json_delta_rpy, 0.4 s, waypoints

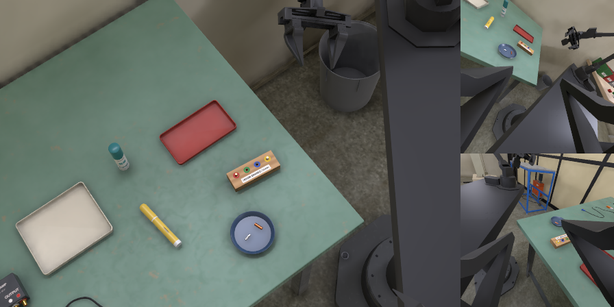R 344 -231 190, -2 96 -28, 92 13 37, 66. L 254 268 241, 41 -83 -39, -75 -55 38, 66. Camera 424 454 1250, 8 -41 -91, -100 -4 -7

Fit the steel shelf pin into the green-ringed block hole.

{"right": {"position": {"x": 20.3, "y": 59.1, "z": -10.8}, "rotation": {"roll": -12.1, "pitch": -13.9, "yaw": 14.5}}, "left": {"rotation": {"roll": -0.1, "pitch": -0.1, "yaw": 0.4}}}
